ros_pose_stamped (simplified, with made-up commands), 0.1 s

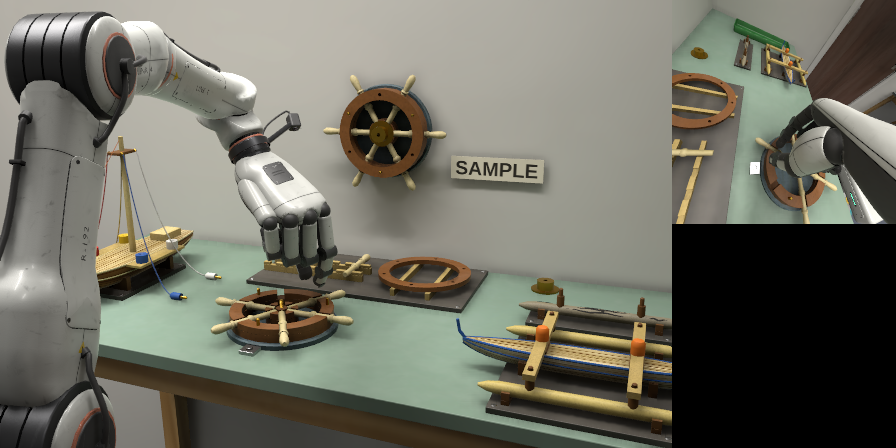R 585 -26 70, 13 -1 -99, -48 -88 -5, 0, tips 30 55 178, 30 90 178, 8 51 103, -13 47 96, -28 48 88. Base. Camera -350 -477 436, 89 38 -27, 38 -92 -3
pose: {position: {x: 0.5849, y: -0.0264, z: 0.0695}, orientation: {x: -0.967, y: 0.248, z: -0.064, w: 0.012}}
gripper: {position: 0.0000}
thumb: {thumb_x: 0.0300, thumb_y: 0.0547, thumb_z: 0.1776}
index: {index_x: 0.0302, index_y: 0.0896, index_z: 0.1783}
middle: {middle_x: 0.0078, middle_y: 0.0506, middle_z: 0.1025}
ring: {ring_x: -0.0129, ring_y: 0.0466, ring_z: 0.0962}
little: {little_x: -0.0277, little_y: 0.0476, little_z: 0.0880}
base: {forward: 0.0000, left: 0.0000, turn_left: 0.000}

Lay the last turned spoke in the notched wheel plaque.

pose: {position: {x: 0.6477, y: -0.0300, z: 0.0737}, orientation: {x: -0.987, y: 0.151, z: -0.058, w: -0.005}}
thumb: {thumb_x: 0.0303, thumb_y: 0.0546, thumb_z: 0.1776}
index: {index_x: 0.0309, index_y: 0.0891, index_z: 0.1784}
ring: {ring_x: -0.0135, ring_y: 0.0463, ring_z: 0.0956}
little: {little_x: -0.0266, little_y: 0.0485, little_z: 0.0877}
